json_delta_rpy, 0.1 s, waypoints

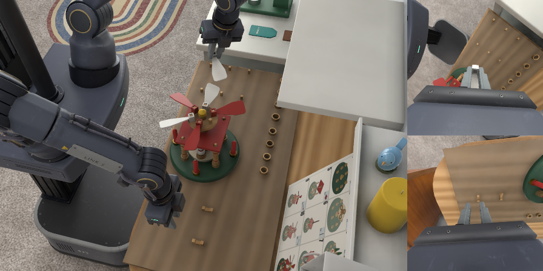R 464 -308 155, 14 0 -99, 0 100 0, 20. L 448 185 243, -22 5 -97, 86 48 -17, 14. Base. Camera 672 -711 1106, -17 56 -81, 97 25 -3

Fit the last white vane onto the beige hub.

{"right": {"position": {"x": -0.3, "y": -0.5, "z": 0.4}}, "left": {"position": {"x": 23.8, "y": -116.3, "z": 9.2}, "rotation": {"roll": -0.2, "pitch": -8.0, "yaw": 17.0}, "grip": 0.09}, "base": {"forward": 0.0, "left": -0.5, "turn_left": -0.1}}
